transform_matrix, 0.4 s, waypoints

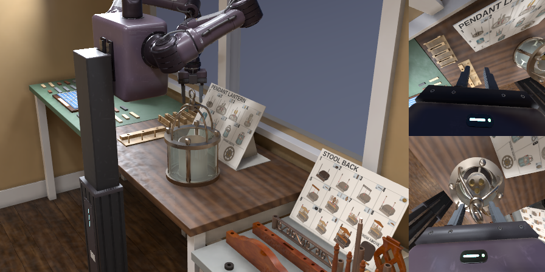R 295 -1 335, 0 0 -100, 90 -43 0, 56. L 502 327 366, 0 0 -100, -49 -87 0, 32. Base. Camera -731 -1683 990, 50 78 -38, 84 -54 0
right matrix: 0.433 0.901 -0.003 0.295 0.901 -0.433 -0.002 -0.001 -0.003 -0.002 -1.000 0.335; gripper: 0.056
left matrix: 0.871 -0.491 -0.004 0.502 -0.491 -0.871 -0.002 0.327 -0.003 0.004 -1.000 0.366; gripper: 0.032
base: 0.000 0.000 0.000

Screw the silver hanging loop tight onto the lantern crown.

right matrix: 0.433 0.901 -0.002 0.297 0.901 -0.433 -0.001 -0.005 -0.002 -0.001 -1.000 0.399
left matrix: 0.871 -0.491 -0.003 0.502 -0.491 -0.871 -0.001 0.327 -0.002 0.002 -1.000 0.366
